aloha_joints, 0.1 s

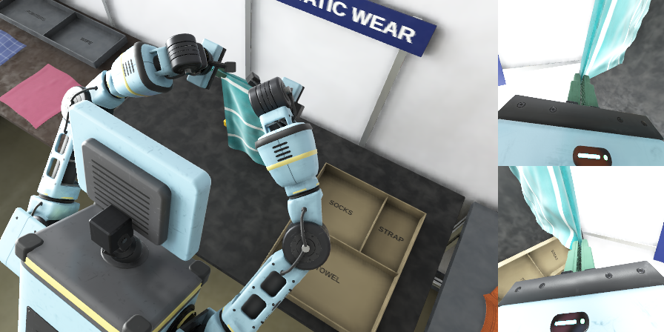R joints 155 18 -81 66 81 -93 -43, 658 -123 412, 63 0 -77, 77 0 63, 4. L joints 154 15 -79 64 -101 93 -42, 660 102 414, 63 -1 -78, -78 -1 -63, 4. Torso joints 313. Base. Camera 50 -384 1184, 44 29 -85, 55 -83 0
[2.684, 0.266, -1.381, 1.113, -1.757, 1.629, -0.736, 0.04, 2.698, 0.320, -1.413, 1.159, 1.407, -1.620, -0.751, 0.04, 0.313, 0.000, 0.000, 0.000]

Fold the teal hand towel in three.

[2.664, 0.246, -1.399, 1.052, -1.788, 1.591, -0.774, 0.00, 2.671, 0.290, -1.420, 1.097, 1.372, -1.585, -0.776, 0.00, 0.313, 0.000, 0.000, 0.000]
